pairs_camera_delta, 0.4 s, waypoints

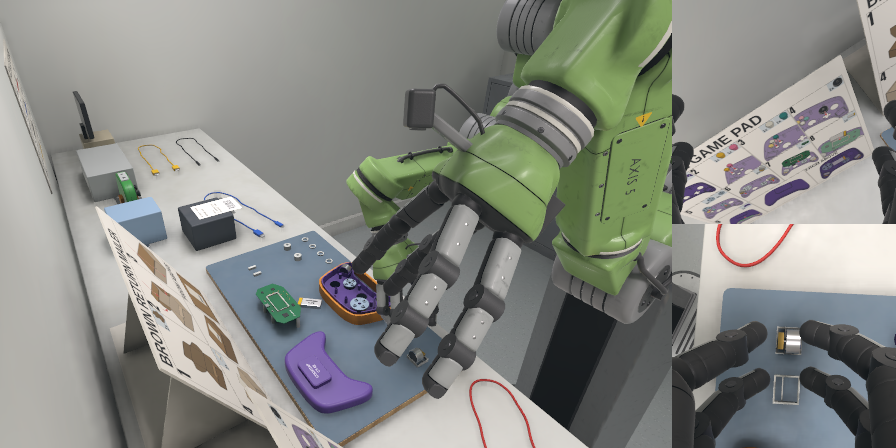R 139 171 759, 30 95 12, -79 31 -53, 21, tips 18 -18 147, 18 18 146, -18 19 147, -18 -18 146. L 44 62 329, -60 78 16, -5 -24 97, 126, tips 18 74 147, 18 -74 147, -18 -74 147, -18 74 147. Base. Camera 622, 0 -86 -51

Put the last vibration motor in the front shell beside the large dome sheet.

R: position x=+14 y=+27 z=-19 rotation rx=-1.2 ry=+3.6 rz=+1.9 grip=-1 thumb thumb_x=+0 thumb_y=+1 thumb_z=-1 index index_x=+0 index_y=+0 index_z=+0 middle middle_x=+0 middle_y=+0 middle_z=+0 ring ring_x=+0 ring_y=+0 ring_z=+0 | L: position x=+0 y=+0 z=+0 | base forward=+0 left=+0 turn_left=+0.0
